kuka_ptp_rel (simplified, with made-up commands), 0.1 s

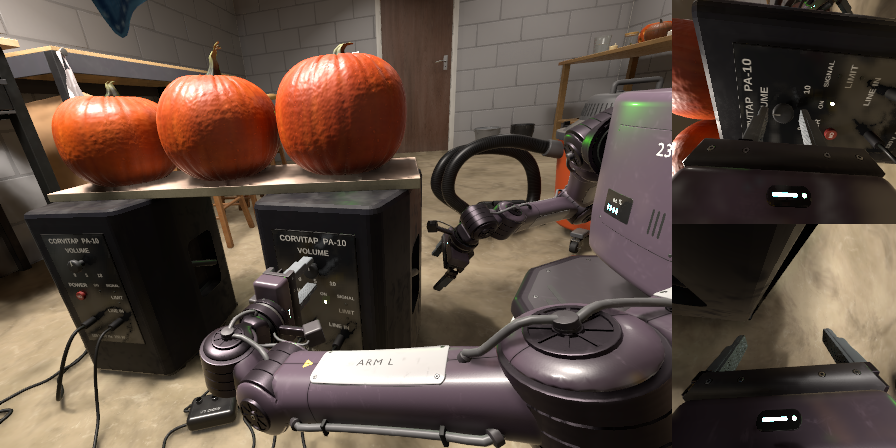R joints -29 43 -7 139 8 -90 24, 366 -317 177, 39 -38 -84, -5 -92 40, 110. L joints 74 21 -97 37 27 84 7, 637 23 351, -20 -98 0, 0 0 -100, 45. Torso joints 25. Camera 469 493 633, 20 -91 -35, -98 -18 -9

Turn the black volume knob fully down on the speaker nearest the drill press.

L: PTP_REL {A1 0.09, A2 -0.03, A3 -0.34, A4 0.53, A5 0.16, A6 -0.62, A7 0.03}
L: GRIP(41.3)
